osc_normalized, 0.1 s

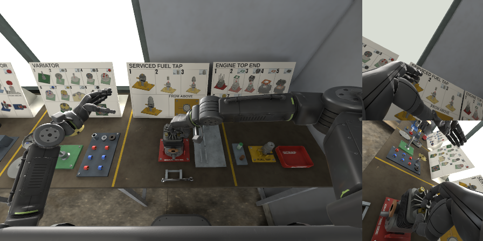R 430 8 183, 0 0 -100, 42 91 0, 6, tips 15 26 90, 17 52 92, 5 37 59, -8 34 54, -17 34 48. L 504 255 299, 38 -90 -22, -92 -35 -17, 81, tips 13 10 103, 18 -89 104, 3 -89 105, -11 -90 102, -24 -88 86. Base. Head 0 53. Camera 128 1 677, 60 0 -80, 0 -100 0

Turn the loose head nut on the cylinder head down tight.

[0.000, 0.000, 0.000, 0.000, 0.000, 0.000, 0.95, -0.011, 0.012, 0.000, 0.009, -0.009, 0.001, 0.000, 0.000, 0.000, 0.000, 0.000, 0.000, 0.000, 0.000, 0.000, 0.000, 0.000, 0.000, 0.000, 0.000, 0.000, -1.00, 0.000, 0.000, 0.000, 0.000, 0.000, 0.000, 0.000, 0.000, 0.000, 0.000, 0.000, 0.000, 0.000, 0.000, 0.000, 0.000, 0.000, 0.000, 0.000, 0.000]
